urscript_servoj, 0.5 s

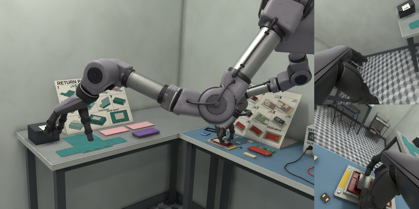R joints -22 34 89 75 -53 -73, 254 -379 19, -7 6 -100, 61 79 1, 17, tips 15 24 109, 23 66 110, 5 45 65, -12 42 58, -28 39 53. L joints 22 23 86 23 -72 -2, 592 425 266, 0 0 -100, -100 0 0, 96, tips 15 12 123, 26 -105 124, 5 -106 125, -16 -106 122, -40 -102 103. Torso joints 730. Base. Camera 45 1195 607, 34 -91 -25, -93 -36 4
servoj([-0.3912, 0.5902, 1.5448, 1.3170, -0.9295, -1.2747]) # right
rq_move(211) # right
set_thumb([0.015, 0.024, 0.109]) # right
set_index([0.023, 0.066, 0.110]) # right
set_middle([0.005, 0.045, 0.065]) # right
set_ring([-0.012, 0.042, 0.058]) # right
set_little([-0.028, 0.039, 0.053]) # right
servoj([0.3878, 0.4005, 1.5022, 0.4077, -1.2492, -0.0272]) # left
rq_move(0) # left
set_thumb([0.015, 0.012, 0.123]) # left
set_index([0.026, -0.105, 0.124]) # left
set_middle([0.005, -0.106, 0.125]) # left
set_ring([-0.016, -0.106, 0.122]) # left
set_little([-0.040, -0.102, 0.103]) # left
set_torso([0.730])
set_base([0.000, 0.000, 0.0000])

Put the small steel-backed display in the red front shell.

servoj([-0.3785, 0.5693, 1.5395, 1.2583, -0.9466, -1.2248]) # right
rq_move(251) # right
set_thumb([0.016, 0.029, 0.107]) # right
set_index([0.023, 0.061, 0.108]) # right
set_ring([-0.011, 0.041, 0.058]) # right
set_little([-0.027, 0.039, 0.053]) # right
set_base([0.000, 0.000, 0.0003])
